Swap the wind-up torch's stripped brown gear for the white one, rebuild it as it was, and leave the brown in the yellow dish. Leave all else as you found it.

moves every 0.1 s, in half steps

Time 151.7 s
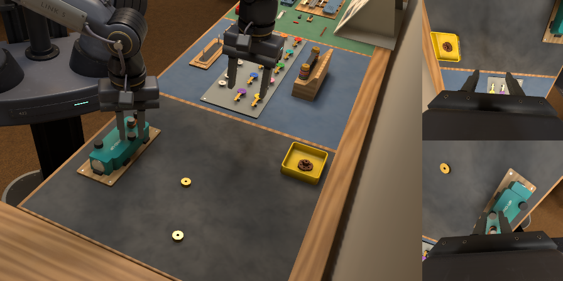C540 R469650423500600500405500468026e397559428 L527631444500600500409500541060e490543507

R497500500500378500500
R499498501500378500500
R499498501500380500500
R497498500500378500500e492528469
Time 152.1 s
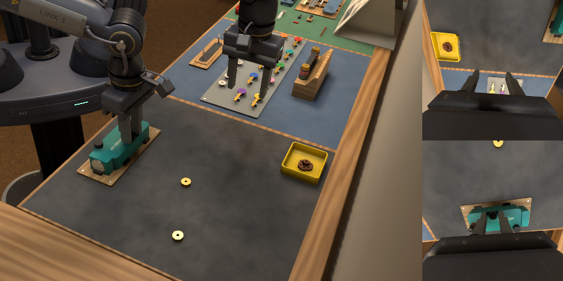C540 R469650424500600500466500406026e395564422 L527631444500600500409500541060e490543507

R497498500500378500500
R499500501500378500500
R499500501500380500500
R496500501500378500500
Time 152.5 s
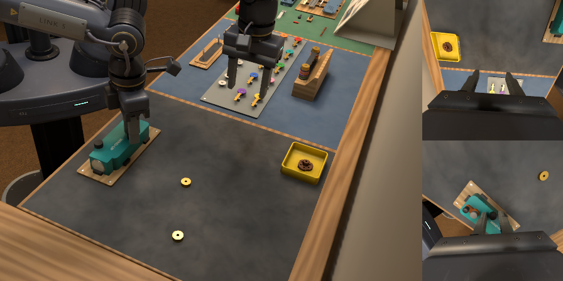C540 R469650423499600500551500414026e394569416 L527631444500600500409500541060e490544507

R496498501500376500500e495530474
R499498501500376500500
R499500501500378500500
R499498501499376499500
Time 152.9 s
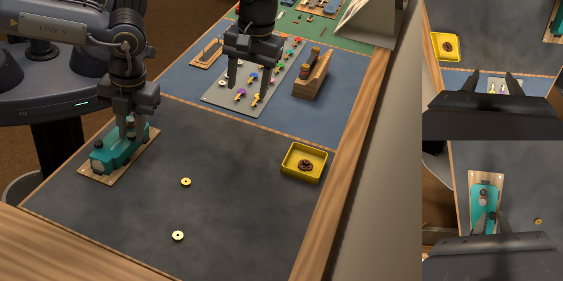C540 R469650423499600500599501487026e393575412 L527631444500600500409500541060e490544507

R497498500500378500500e497528480
R497498500500404500484
R497500500500452500500
hold
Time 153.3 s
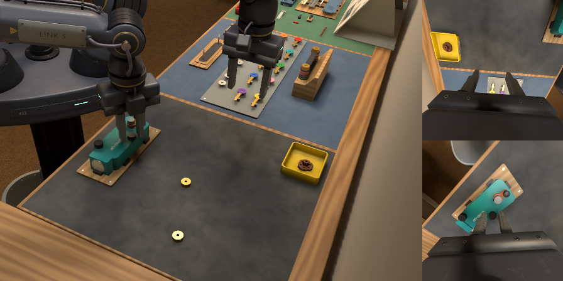C540 R468650423500600500587501550026e393579409 L527631444500600500409500541060e490543507

hold
hold
hold
R499498501500526500500
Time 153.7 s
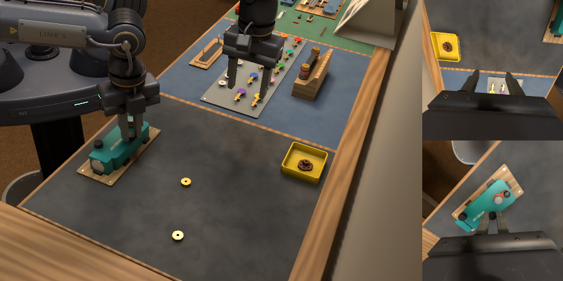C540 R468650423499600500588501548017e393579409 L527631444500600500409500541060e490543507

R499498501500574500500
R499498501500608500500e501482513
R499498501499620499500
R499498501499622499500
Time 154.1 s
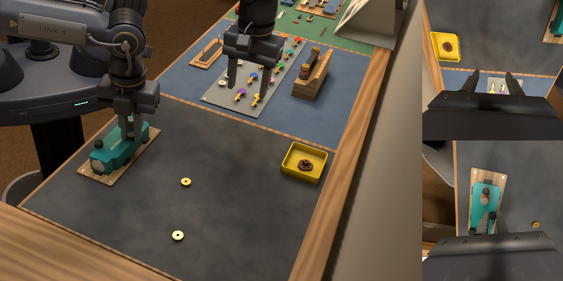C540 R469650423499600500596500473017e393575412 L527631444500600500409500541060e490543507

R499498501500622500500
R496498501500622500500e504478518
R496498501500624500500
R497498500500622500500
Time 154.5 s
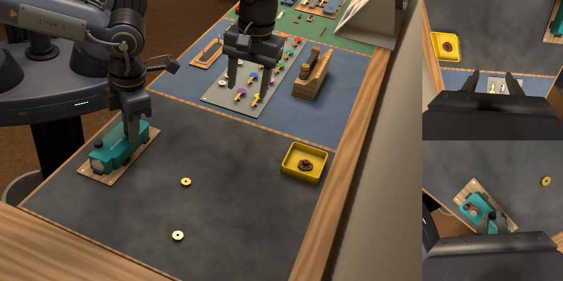C540 R468650423499600500540500408017e394569416 L527631444500600500409500541060e490543507

R499498501500622500500
R499498501500624500500e505480523
R499498501500624500500
R497498500500622500500
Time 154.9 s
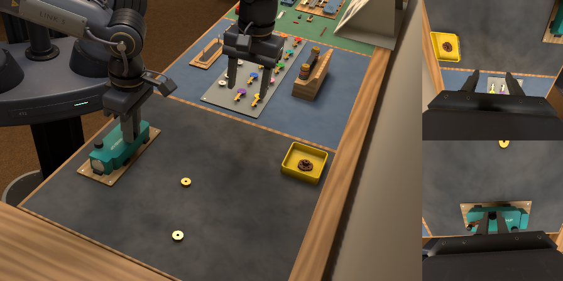C540 R469650423499600501453500412017e395564422 L527631444500600500409500541060e490544507

R497498500500622500500
R497498500500624500500e508480526
R497498500500622500500
R499498501500620500500
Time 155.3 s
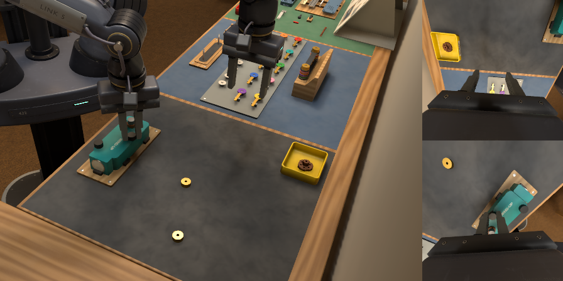C540 R469650423500600501402500482017e397560428 L527631444500600500409500541060e490543507

R499498501499622499500
R499498501499620499500e509486530
R497498500500624500500
R497498500500622500500
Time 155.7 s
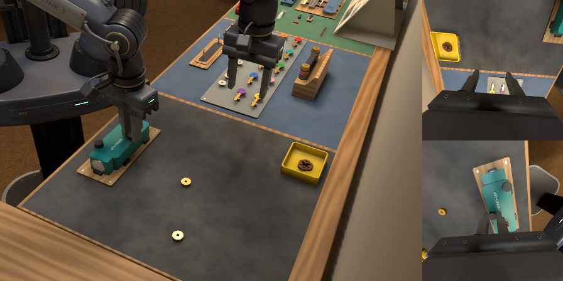C540 R469650423500600501424500565017e399556435 L527631444500600500409500541060e490544507

R497498500500622500500
R497498500500596500500
R497498500500548500500
hold
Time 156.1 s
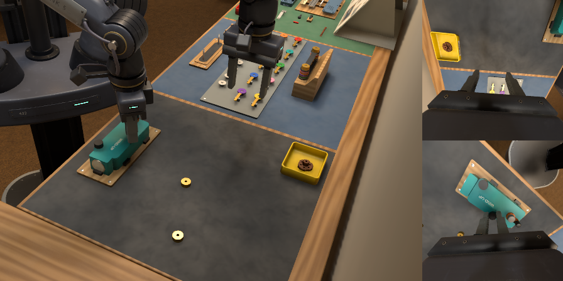C540 R469650423500600500470500595017e401554441 L527631444500600500409500541060e490544507

hold
R497498503500498500510
hold
hold
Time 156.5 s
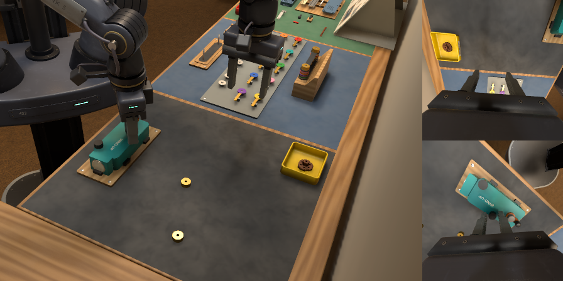C540 R469650423500600500469500595027e401554441 L527631444500600500409500541060e490544507

hold
R497500500500492500500
R497500500500450500500
R497498500500406500500e488512467
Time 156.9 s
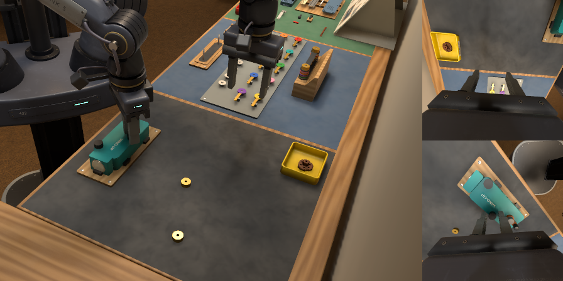C540 R469650423500600500447500585027e401554439 L527631444500600500409500541060e490544507

R499498501499384499500
R499498501499378499500
R497498503500378500500
R496500501500378500500e489522460
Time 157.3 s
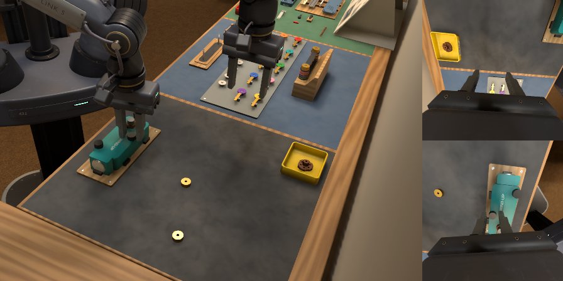C540 R469650424500600500403500523027e398557432 L527631444500600500409500541060e490544507

R497500500500380500500
R497500500500378500500
R499498501500376500500
R499498501500378500500
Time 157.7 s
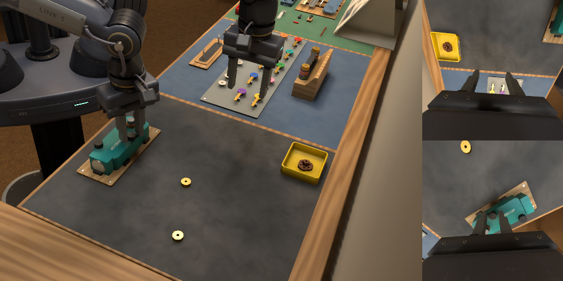C540 R469650423500600501428500431027e396561425 L527631444500600500409500541060e490544507

R499498501500378500500e493526467
R496500501500376500500
R497498500499376499500
R499498501499376499500
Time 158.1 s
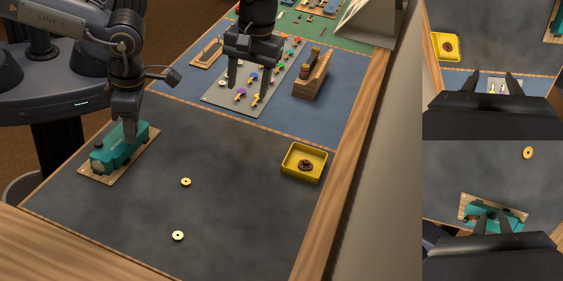C540 R469650423500600500509500400027e394566419 L527631444500600500409500541060e490544507

R499498501500380500500e498528475
R497500500500378500500
R497500500500378500500
R497498503499378499500e496526479
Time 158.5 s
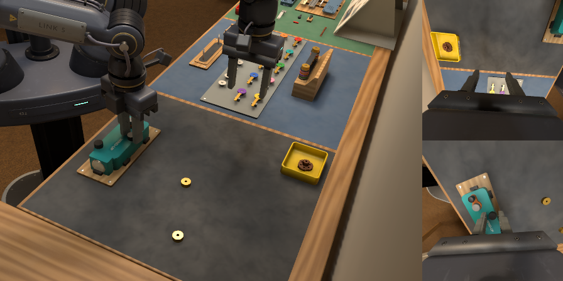C540 R469650423500600500584501445027e393571414 L527631444500600500409500541060e490544507

R497498503499378499500
R499498501500378500500
R497500500499380501500e500528483
R499500501499388499484
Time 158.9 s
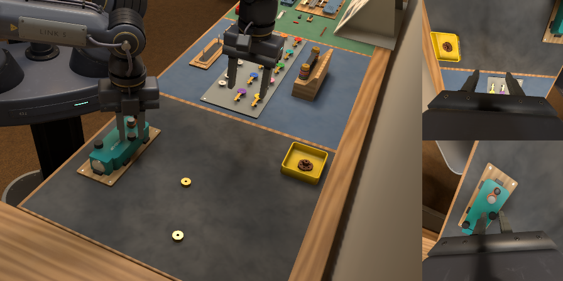C540 R469650423500600500595500531027e393577410 L527631444500600500409500541060e490544507

R499498501500428500500
R497498500500472500500
hold
R499498501499510499500
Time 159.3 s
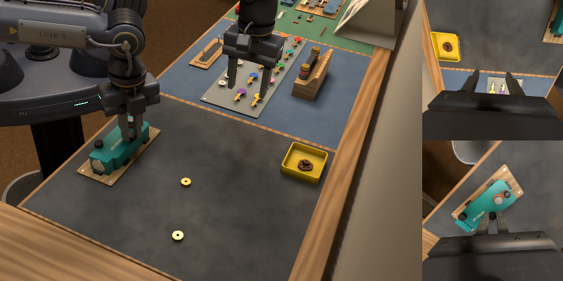C540 R468650423500600500586500550016e393579409 L527631444500600500409500541060e490544507

R499498501500552500500
R499498501500596500493e501484510
R499498501500616500500
R497498500500622500500
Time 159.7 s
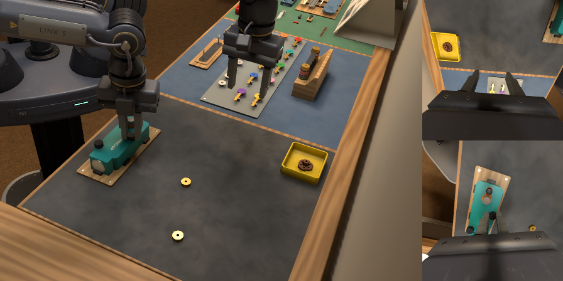C540 R469650423499600500599501485016e393576411 L527631444500600500409500541060e490543507

R497498500500622500500e503478517
R496498501500624500500
R496498501500622500500
R499498501500624500500
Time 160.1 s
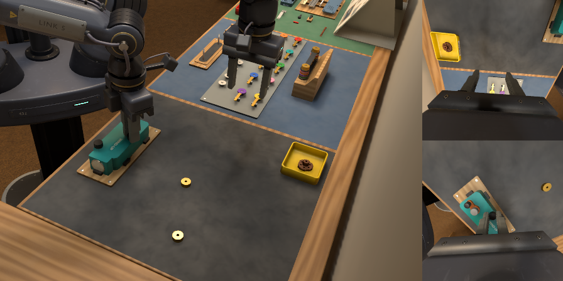C540 R468650423500600500549500413016e394570415 L527631444500600500409500541060e490544507

R499498501500622500500e507480521
R499498501500622500500
R497498503500622500500
R496498501500622500500
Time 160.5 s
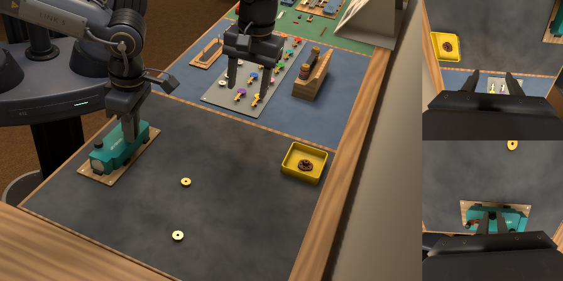C540 R469650423500600500462500407016e395565421 L527631444500600500409500541060e490544507

R497498500500622500500e507480524
R499498501500620500500
R499498501500622500500
R499498501500624500500
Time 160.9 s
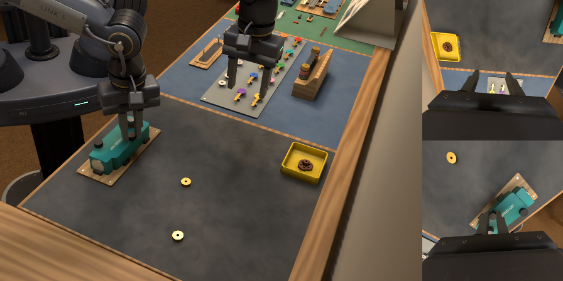C540 R469650423500600500404500470016e397560427 L527631444500600500409500541060e490543507

R499500501500622500500e508484528
R499500501499624499500
R496500501499620499500
R497500500500624500500
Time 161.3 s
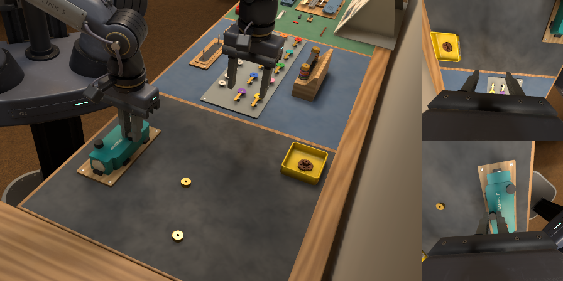C540 R469650423500600500418500557016e399556434 L527631444500600500409500541060e490544507

R497500500500622500500e512488530
R497500500499612499500
R497498500499572499500 L497498500
hold
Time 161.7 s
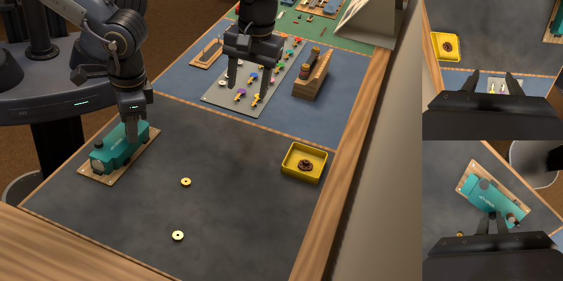C540 R469650423500600500469500595016e401554440 L527631444500600500409500541060e490543507

hold
hold
R499498501500500500510
hold
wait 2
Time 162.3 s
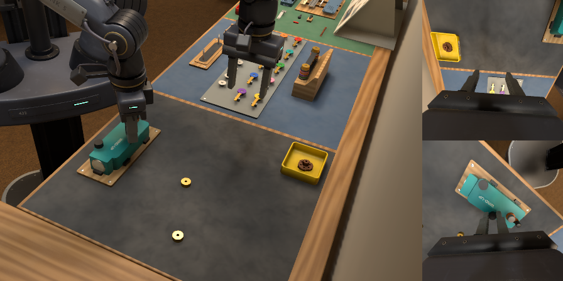C540 R469650423500600500470500595017e401554440 L527631444500600500409500541060e490543507

hold
hold
R497500500500474500500
R497500500500428500500
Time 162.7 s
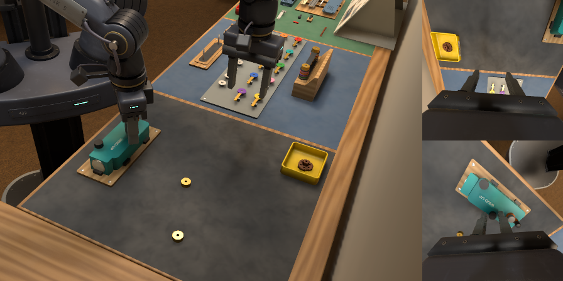C540 R469650423500600500463500593026e401554439 L527631444500600500409500541060e490543507

R497500500499396499500
R497498500499384499500
R497498503500382500500e488518462
R497498503500382500500
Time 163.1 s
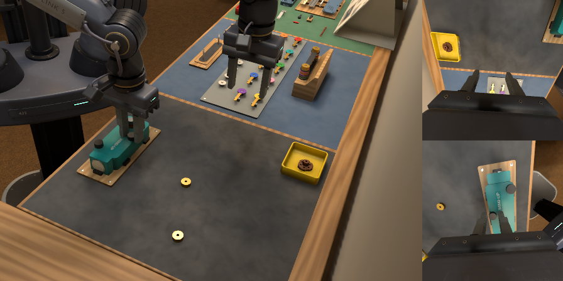C540 R469650424500600500407500537026e398557433 L527631444500600500409500541060e490543507

R497500500500382500500
R497500500500380500500
R499500501500382500500
R499498501500382500500e492526466
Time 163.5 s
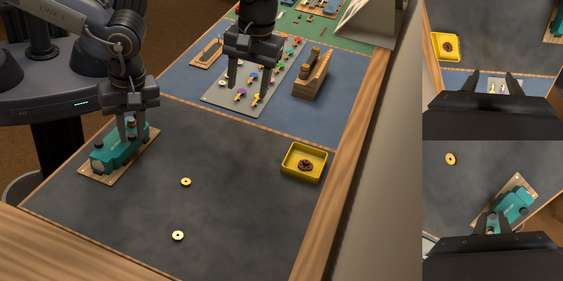C540 R469650423500600501412500453026e396560426 L527631444500600500409500541060e490543507

R496498501500382500500
R497498500500380500500
R499498501500380500500
R499498501500384500500
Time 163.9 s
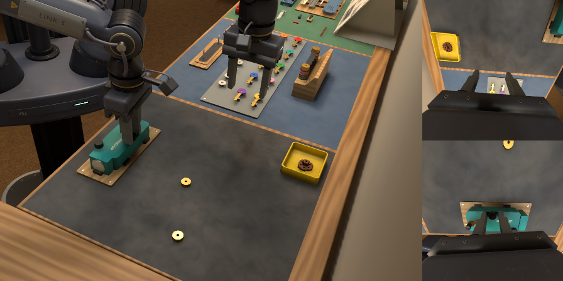C540 R469650423499600501479501402026e395565420 L527631444500600500409500541060e490544507

R497500503499384499500e493526473
R497498500499382499500
R497498500500382500500
R499498501500384500500
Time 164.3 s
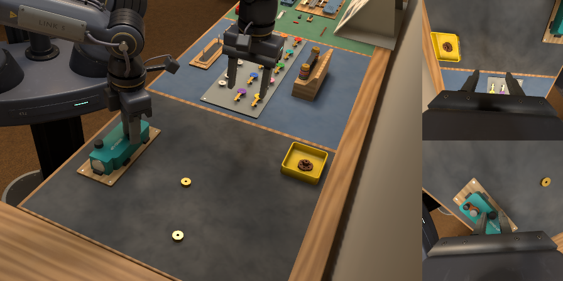C540 R468650423499600500560500420026e394570415 L527631444500600500409500541060e490544507

R499500501500380500500e498528477
R496500501500380500500
R497498500499382499500
R499498501499380499500e497528483
